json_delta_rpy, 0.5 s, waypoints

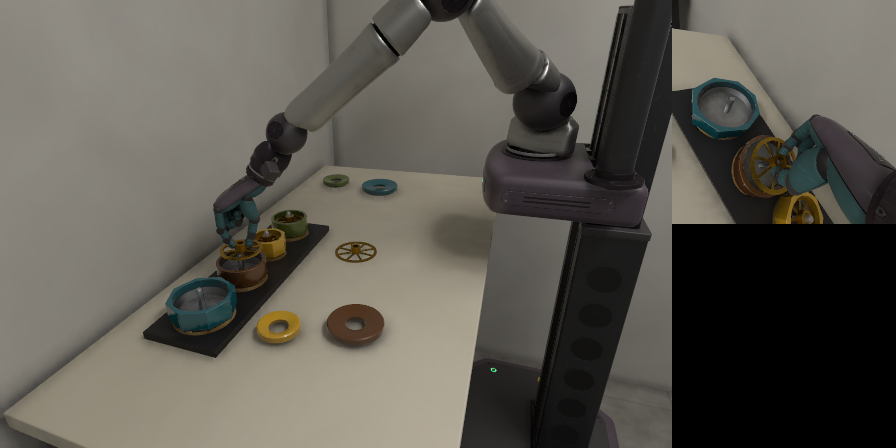R 592 350 98, 0 0 -100, 90 44 0, 8, tips 15 30 124, 16 61 125, 6 45 62, -10 43 56, -22 42 51. Base. Camera 111 988 490, 35 -83 -42, -93 -37 -5

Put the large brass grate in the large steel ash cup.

{"arm": {"position": {"x": 2.1, "y": 5.0, "z": -5.6}, "rotation": {"roll": 0.2, "pitch": -0.2, "yaw": 0.1}, "grip": 0.00, "thumb": {"thumb_x": 2.2, "thumb_y": 12.8, "thumb_z": -4.4}, "index": {"index_x": 2.1, "index_y": -12.6, "index_z": -4.3}, "middle": {"middle_x": 0.0, "middle_y": -0.8, "middle_z": 0.5}, "ring": {"ring_x": -0.1, "ring_y": 0.2, "ring_z": -0.1}, "little": {"little_x": 0.4, "little_y": 0.0, "little_z": -0.1}}, "base": {"forward": -0.1, "left": 0.2, "turn_left": 0.0}}
